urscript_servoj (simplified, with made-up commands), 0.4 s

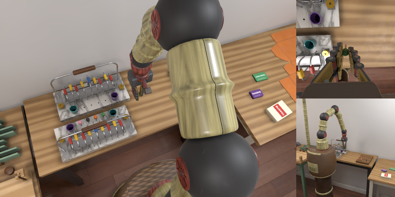R joints 4 17 43 95 -2 25 -9, 522 -42 121, -1 -2 -100, 12 -99 2, 13. Torso joints 412. Base. Camera 85 142 1005, 40 -22 -89, -30 -95 10
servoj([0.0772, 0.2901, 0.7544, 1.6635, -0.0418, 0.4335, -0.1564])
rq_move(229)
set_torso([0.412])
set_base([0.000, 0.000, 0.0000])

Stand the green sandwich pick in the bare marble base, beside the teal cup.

servoj([-0.1206, 0.3450, 0.7374, 1.6015, -0.0167, 0.4562, 0.0186])
rq_move(254)
set_base([0.000, 0.000, 0.0001])
